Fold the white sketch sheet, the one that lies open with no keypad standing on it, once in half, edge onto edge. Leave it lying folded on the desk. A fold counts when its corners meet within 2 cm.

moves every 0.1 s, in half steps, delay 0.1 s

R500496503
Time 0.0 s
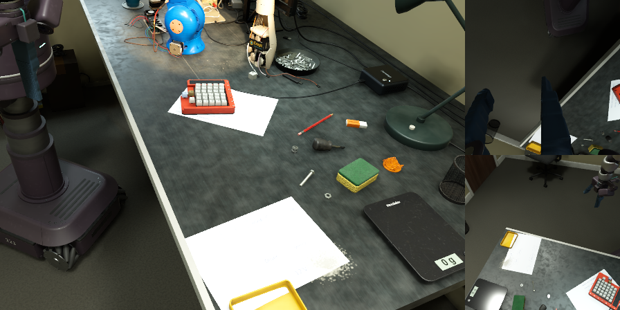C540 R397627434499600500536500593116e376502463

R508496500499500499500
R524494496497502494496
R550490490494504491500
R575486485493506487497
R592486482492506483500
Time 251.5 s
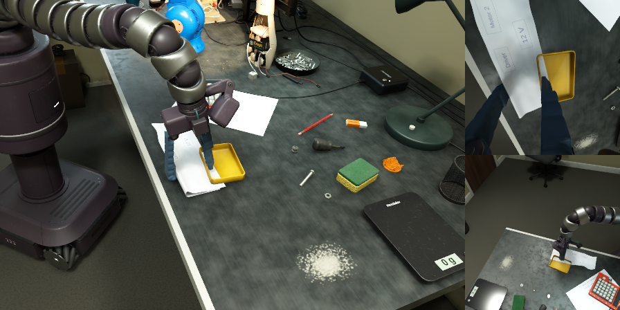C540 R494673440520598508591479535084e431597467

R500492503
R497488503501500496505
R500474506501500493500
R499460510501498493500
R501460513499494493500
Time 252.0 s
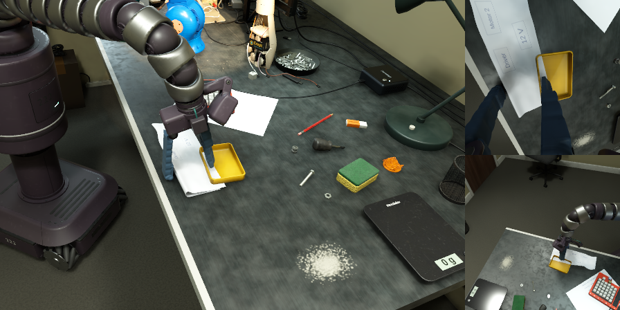C540 R494671440523597509590475535093e428589467

R504464513494488491500
R508476511490480493500
R513480507484474493494
R513486510483470494500
R514484509482470493494
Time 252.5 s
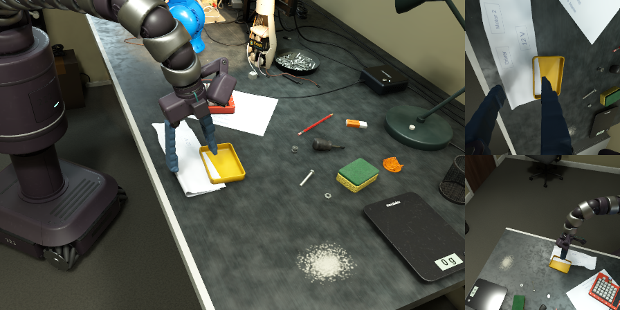C540 R496664443529596506580473553087e426577471

R514484509482470493500
R513482507482470493497
R514484509482470493500
R510490510484472493500
R511488509487472490500
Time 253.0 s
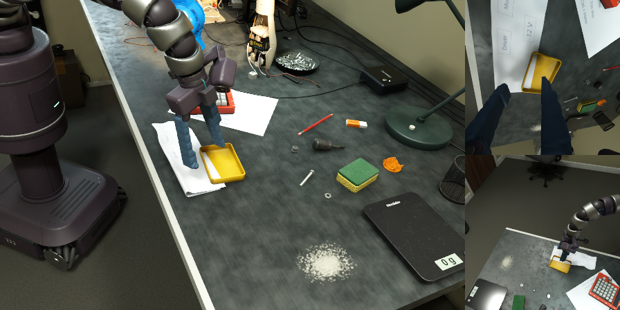C540 R500661445533594500561479576081e425572475

R507490510490468487497
R503496511492468486500
R501496510494470486500
R500498511496470484500
R501498510496470484496
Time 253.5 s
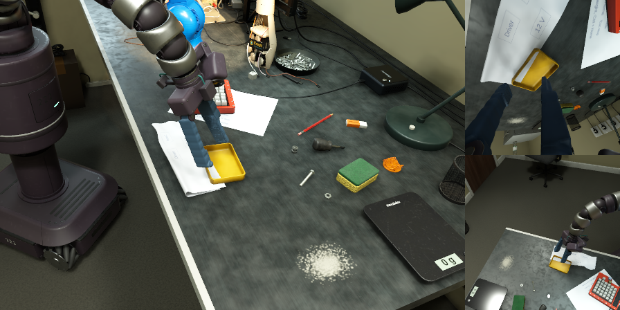C540 R502660447545589504531480593078e419568474

R501496510496468484500
R501498513494468486500
R500498511494470486500
R501498513494470486497
R501498513494468486500
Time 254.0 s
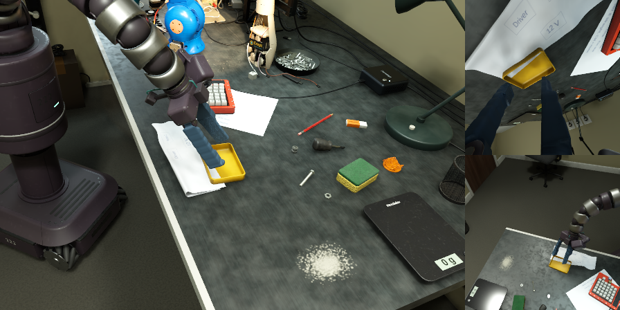C540 R502660450554583514502482598074e416570470

R500498511496468484500
R500498511496468484500
R499500510494470486500
R499502510497476489500
R499500510499482493497
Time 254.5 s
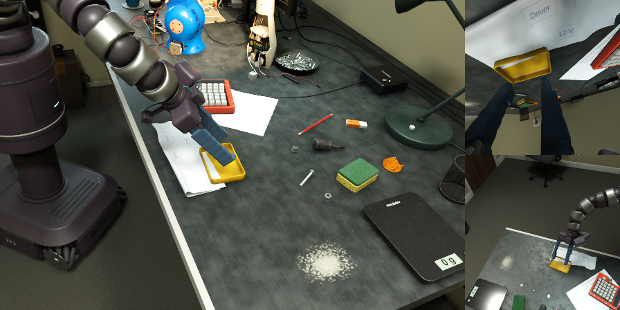C540 R503661453559576527471489595071e413576463

R499496504499490496500
hold
hold
R500496503
hold
hold
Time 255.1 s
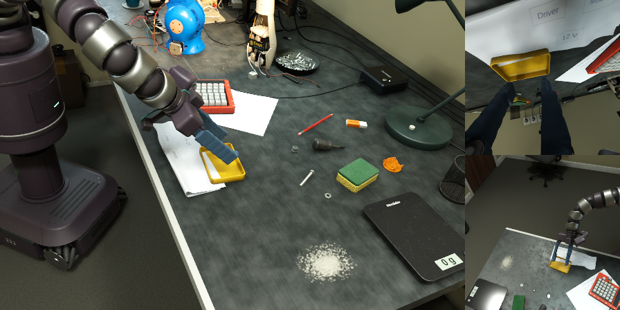C540 R503661454559574532462491592068e413578461

R500502503499502499500
R500510506
R501518507496504499500
R500522508494504500500
R499520510
R500516503497502500500
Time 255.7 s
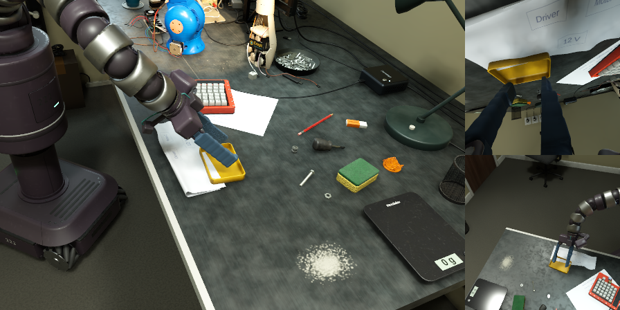C540 R503666455561574529464493593068e414579463

R500514500
R499512501
R499510501
R500504503
R500500503
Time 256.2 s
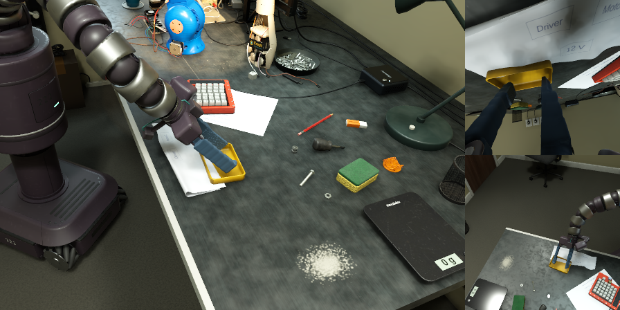C540 R503671455561574528465494593068e414581463

hold
hold
hold
R497496506500500500505
R497496508500500500514
R497496508503498500500
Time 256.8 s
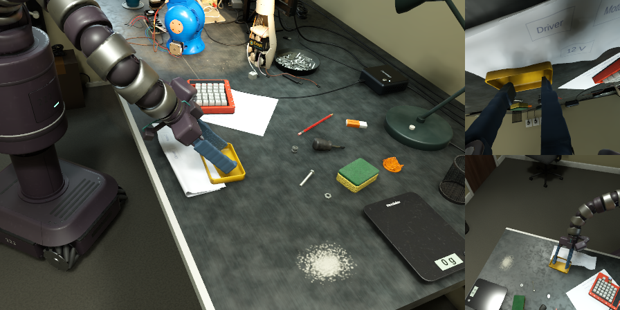C540 R503671455561574528465494593072e414581463

R496496510503498500507
R496498510501498501500
R497496508
hold
hold
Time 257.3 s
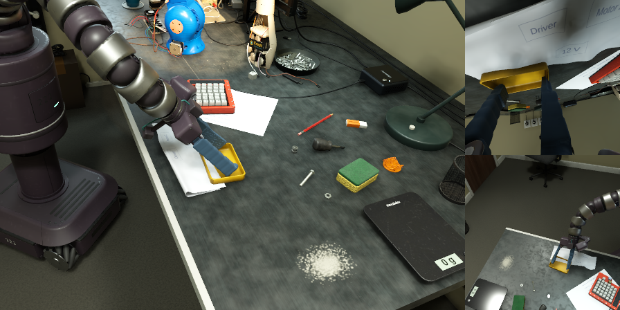C540 R502671457560574530464492593086e414581463

hold
R500498503
R499500504500500500503
hold
R499498504500500500505
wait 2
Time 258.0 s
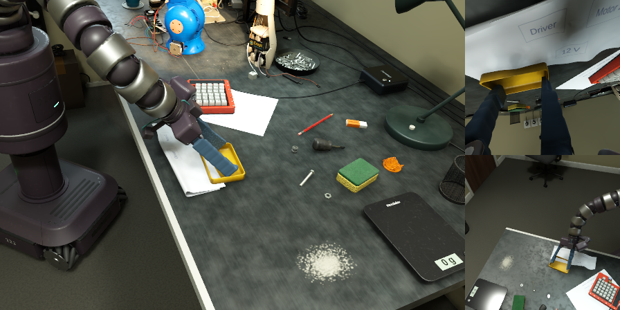C540 R502671457560574530464492593092e414581463

hold
hold
R500498500496502499495
R500496500494504497500
R499496501496504499500
R499498501497502500504
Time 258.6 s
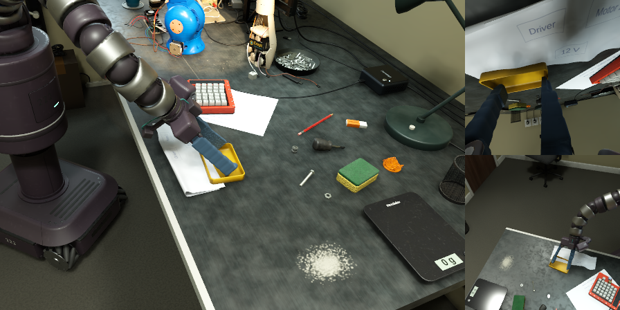C540 R502671457562574527465494594087e414580465

hold
hold
hold
R500498500500500500504
hold
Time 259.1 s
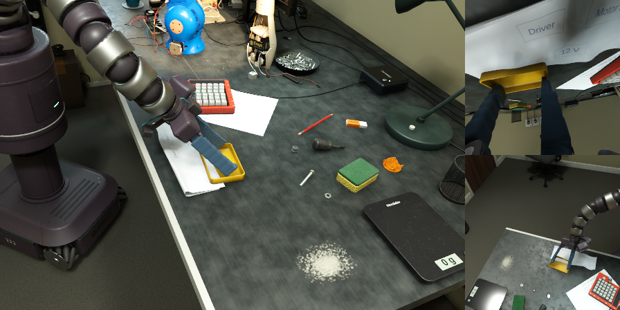C540 R502671457562574527466495594094e414579465

hold
hold
hold
R499498501500500500493
hold
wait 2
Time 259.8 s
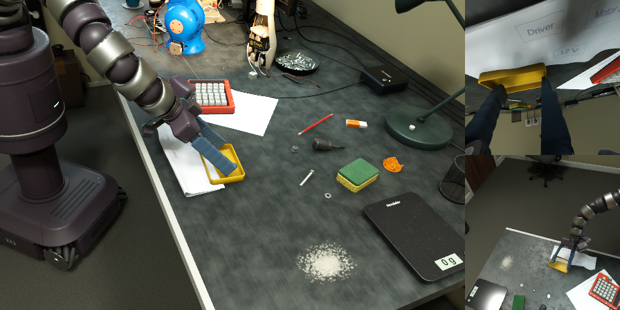C540 R502671457562574527466494594088e414580465

hold
R501498501506494503500
R501500501511488503505
R499500501508490503500
hold
hold
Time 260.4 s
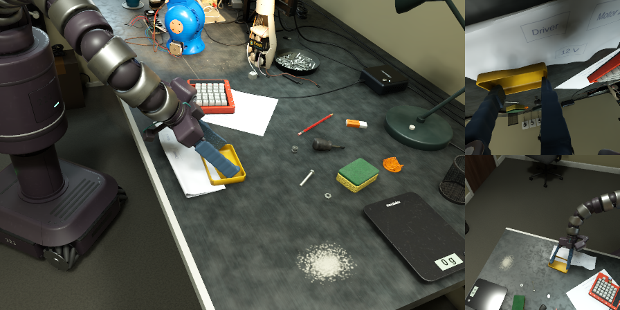C540 R503671457558574534461489591093e415584461

R497498503501500499504
hold
hold
R500500503
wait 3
R501498499
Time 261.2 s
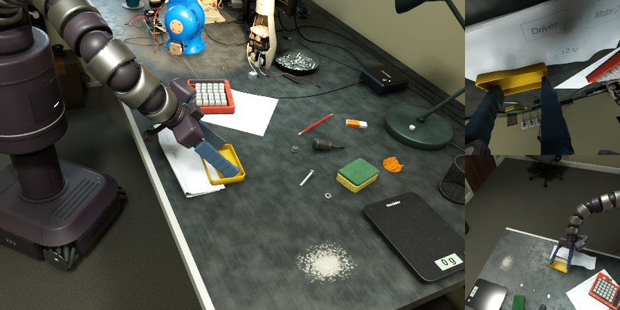C540 R502671457559573535460488591095e415585461

R504498493499502501500
R509498486499504501500
R510498479500506500500
R511498475499508499500
R513498473499510499500
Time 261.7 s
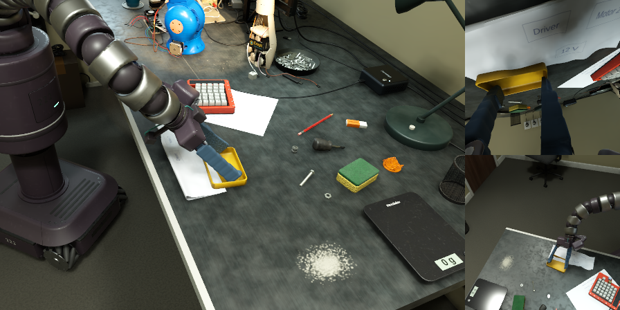C540 R505671453559573533464488592095e416587459

R514498475500512500500e503512489
R514498475500512500500
R511498475499512499500
R513498476499512499500
R511498477500512500500
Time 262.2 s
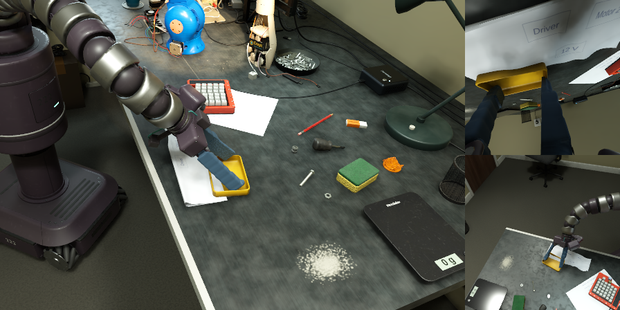C540 R509671445562574526474488596095e417589458

R510498482500512500500
R507498490
R504498496499504499500
R501498499
R499498501500502500500
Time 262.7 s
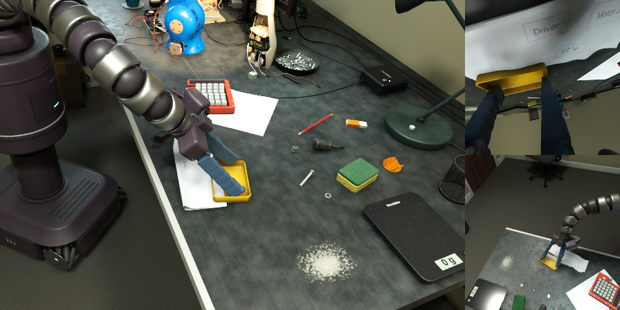C540 R511671442564573523479488597095e417590458

hold
hold
R501498499500504500500
R506498494500508500500
R511498486500512500500
R516498479500518500500
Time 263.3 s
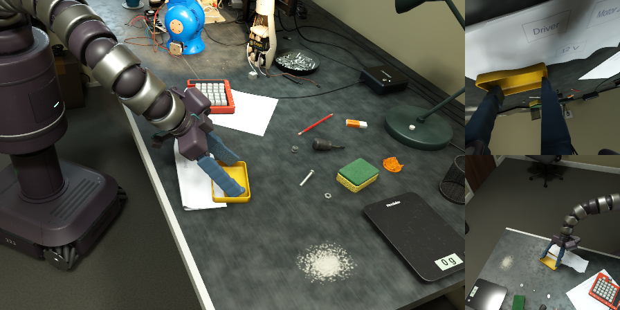C540 R511671441565573521482488598095e417590458

R517498477500522500500
R519498476500524500500
R519498473500524500500
R519498476500526500500
R519498476499526499500
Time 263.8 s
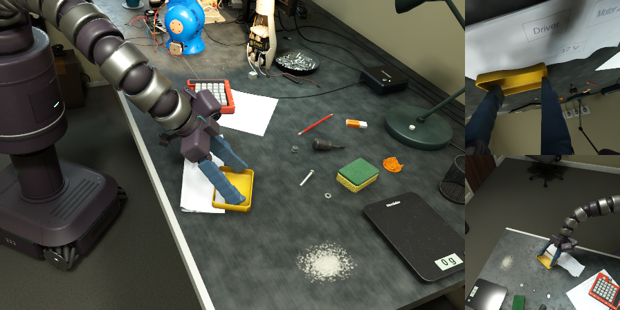C540 R517671433567574506504488599095e421590462

R517496475499526499500
R516496476500526500500
R514498475500528500500
R510498473499528499500
R506498472499528499500
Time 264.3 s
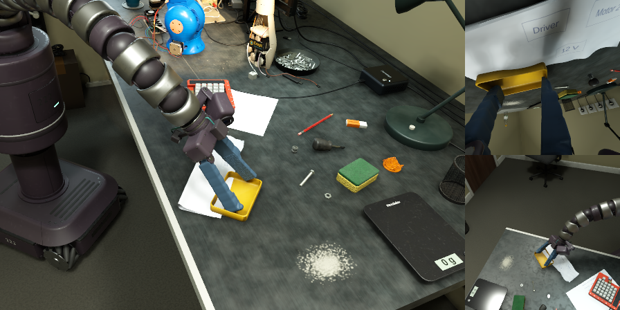C540 R521671426567574489528488595095e425590467

R504498470499530499500
R503498472499528499500
R500496469499526499500
R499496467499526499500
R497496466497524497500
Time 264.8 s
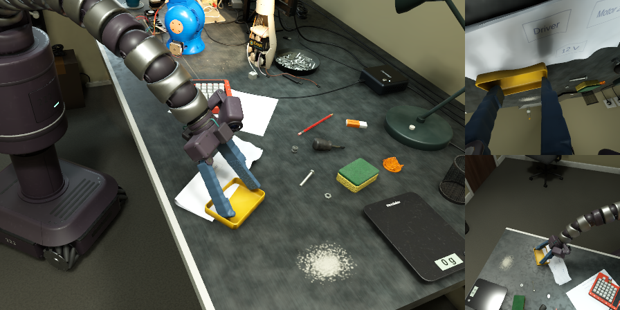C540 R523671418563573474549488586095e428591471

R497496466497522497500
R497496466496522496500
R496496465496520496500
R496496465496518496500
R495496463493518496500
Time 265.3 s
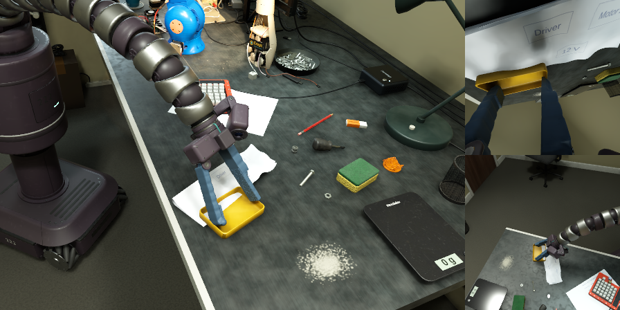C540 R522671408558571460566489574095e432595474

R495498466493516496500
R497498472493512496500
R497496477494508497500
R500496489497504497500
hold
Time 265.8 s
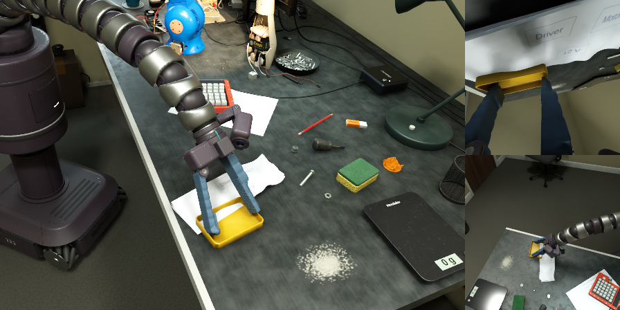C540 R522671399554567449574489566095e435602476

R497498500
hold
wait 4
R497498500
hold
hold
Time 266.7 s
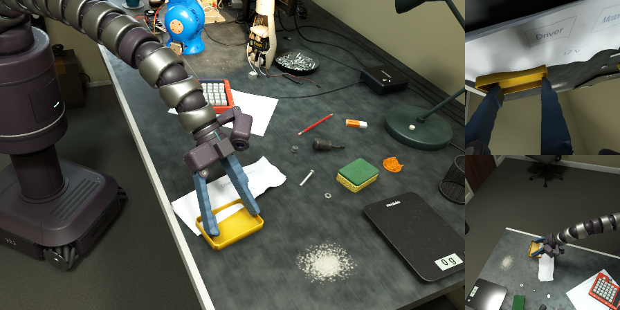C540 R522671398555566449575489566095e435602476

hold
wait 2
R500498497499500499500
R501498493499502499500
R502498487497502497500
R504498482494502497500
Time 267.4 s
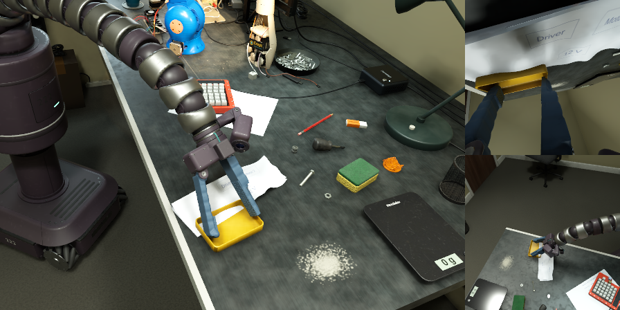C540 R522671397555566448575489565095e435603476

R504496476493504496500
R507496473493504496500
R509496472493504496500
R507496473492504494500
R507494476492504494500
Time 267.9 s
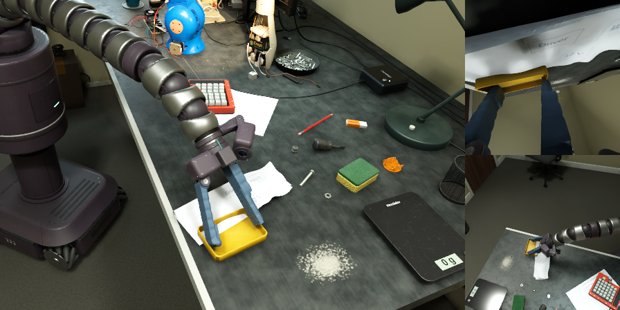C540 R524671390555561443577491563095e436612474

R504496479
R503496486496502496500e497540489
R503496492e497518491
R501496499497500497500e499510499
Re501508499
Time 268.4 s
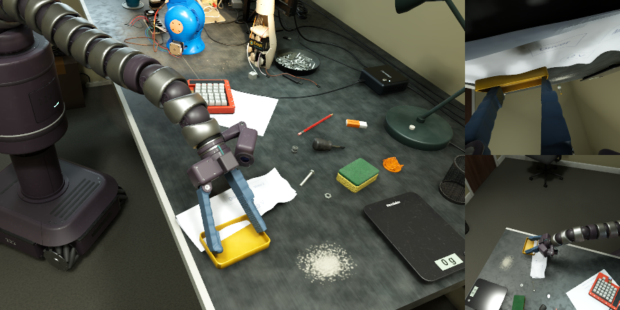C540 R525671386555557439578491562095e436622472

hold
hold
R499496501500500500494e499498493
R497496500500500500490e499492496
R494496500
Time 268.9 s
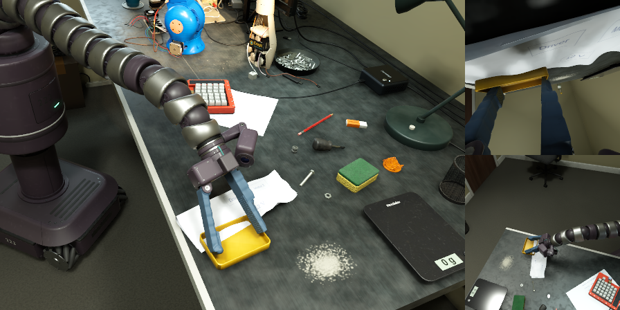C540 R525670385555557439578491562092e436622472

R492494500500500500497
R492484500501500501500
R493472504504500501495
R491458508506500503500
R489452511507500504487
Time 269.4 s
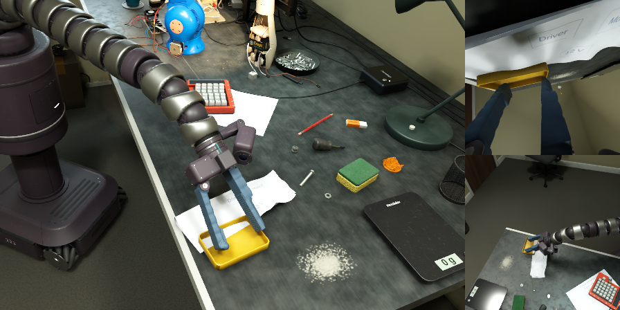C540 R523666386554559440578490562078e435613471

R479448515513500507500
R470446521517502509489
R469456522520508503500
R474480525520514497494
R477492522517520492500
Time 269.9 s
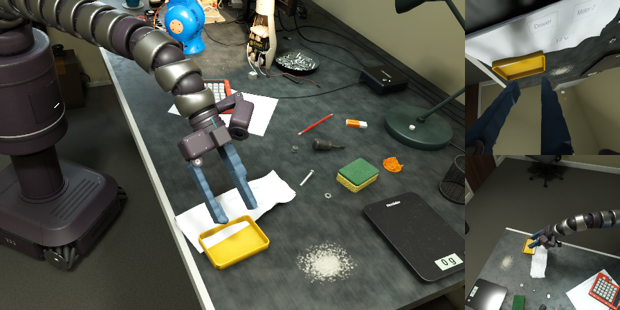C540 R518656390550568446581485557054e433599471

R477500520517526489495
R480500522518528487500
R477504522518528487494
R477504522517528486500
R480504522516526487495
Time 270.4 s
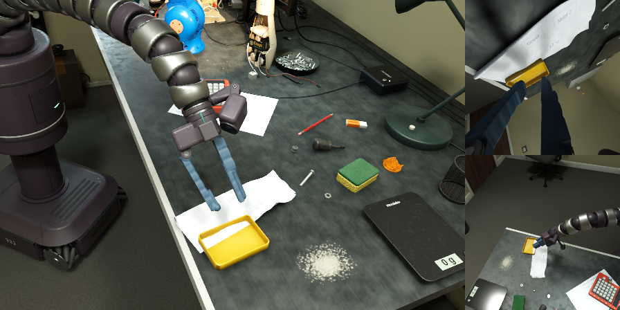C540 R511658396546571446589465529040e432591478

R479504524517526489500
R479504524517528486495
R479504521517528486500
R479502521516528487494
R479502521516528487500
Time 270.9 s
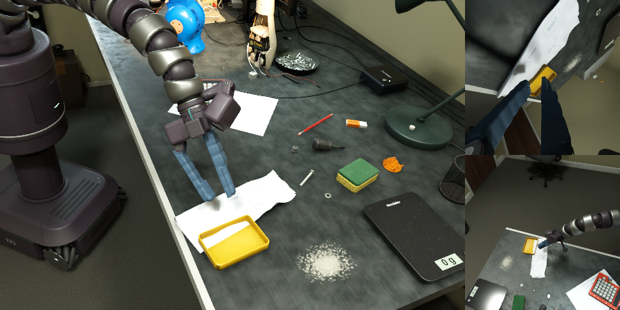C540 R506660402542574447587451502027e431589483

R481504524516526487495
R480504522517526486500
R480504522517528486495
R479502521517528489500
R480504522517528489496e503516523
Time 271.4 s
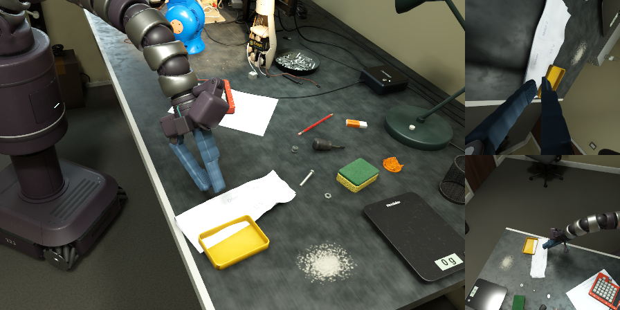C540 R501662408539577449577442472014e430590489

R479502521517526486500e497516520
R480502522517526486497e498514518
R480502522516528487500e496504518
R483502523516526487495e493496513
R484502518513522490500e491492508
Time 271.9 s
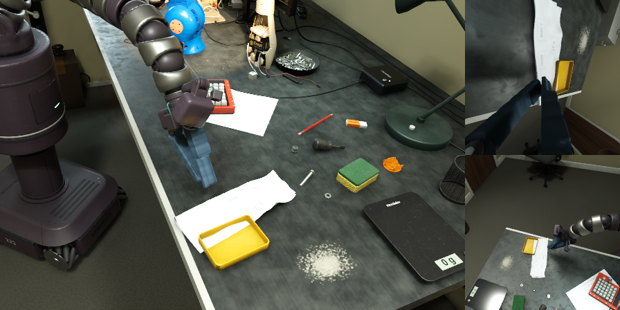C540 R496663413537580452558440445000e428592495

R487502513510516493500e494492503
R493500510
hold
hold
hold
R497508500
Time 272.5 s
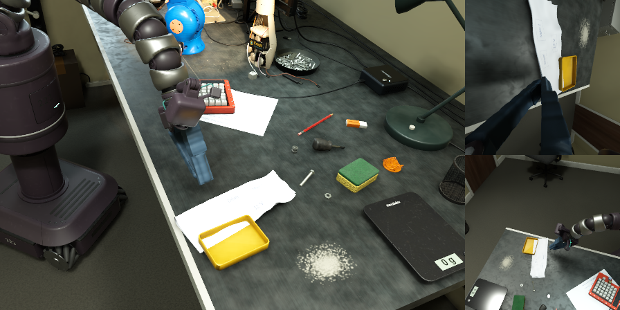C540 R494664416536581453550441436000e426590496

R496518499e497500489
R496530496499500499500e493498482
R500530494497498497500e490498479
R500530497e493500479
R503520494500498497500
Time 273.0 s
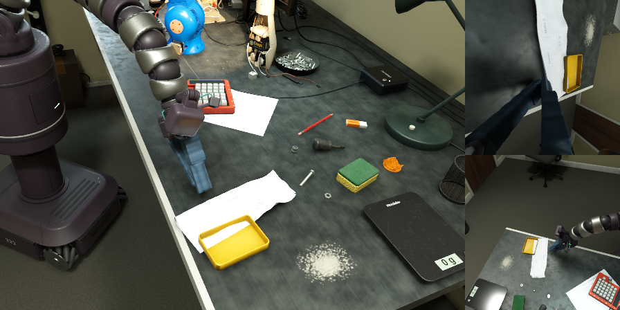C540 R493671415536580453550440437000e425590493

R501514493
R504504490499498499500
R506496489
R506494486
R507494484500500497500
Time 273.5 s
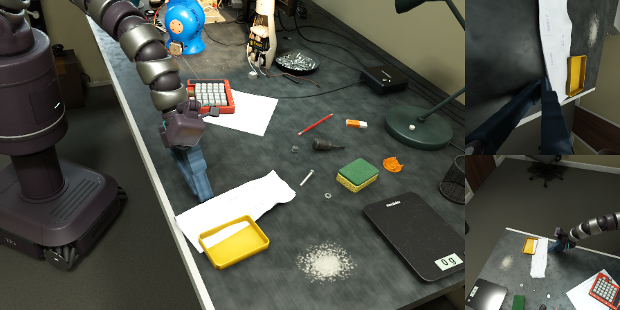C540 R495675412537580452550439438000e426592489

R509494483497500497500
R507496482
R510496482
R510498482499500499500
R507498482
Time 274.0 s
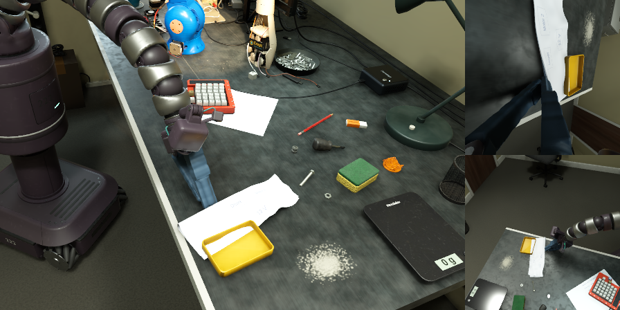C540 R498675406538579451549438439000e429594485

R507496487497498497500
R504494490
hold
hold
hold
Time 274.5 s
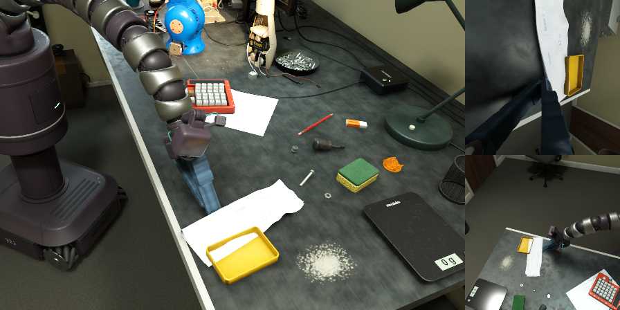C540 R499675404539578451549437440000e429595483

R500496500
hold
R500496497
R503494494
R506494489499500499500
R507496484497500497500
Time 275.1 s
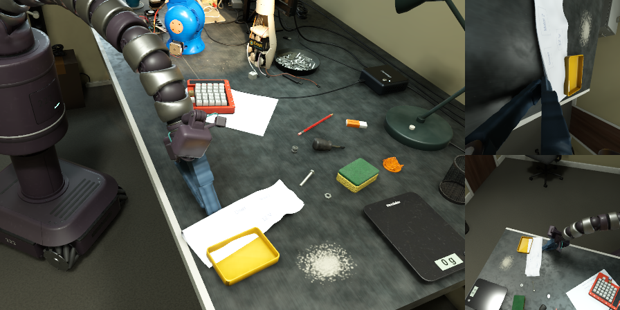C540 R500675402539578451549437440000e430596482

R507498479
R509498477497500497500
R510498479497500497500
R509496480497500497500
R510494479496500496500
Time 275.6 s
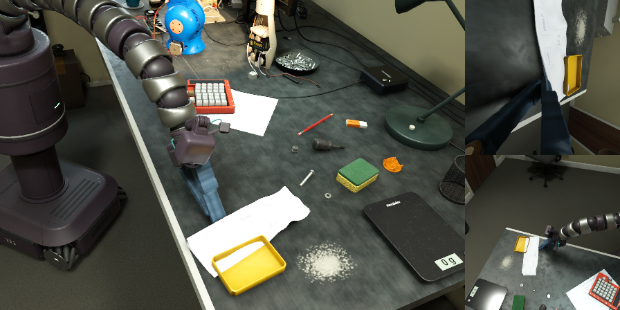C540 R503675396541576449548435441000e431601478

R511496480
R507498479497500497500
R509498483497500497500
R509492489
R504494493
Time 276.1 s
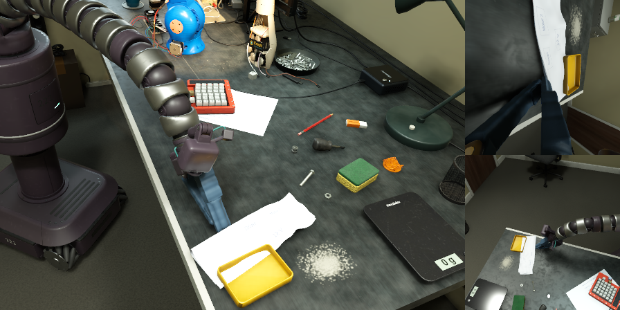C540 R506675391542574447546433442000e433607475

hold
hold
hold
hold
R501496499499500499500
